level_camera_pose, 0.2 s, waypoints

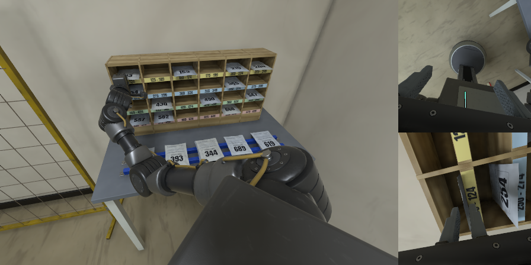R -337 287 736, -22 0 98, 0 100 0, 17. L -274 112 -47, 0 100 0, 55 0 83, 110. Base. Head -57 39. Camera 1401, 0 63 78, 100 0 0
R416572434478500598500600500017 L431528238500600500555500583110 B500500500 E500500

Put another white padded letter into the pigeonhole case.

R416572429479499598499600501017 E501500
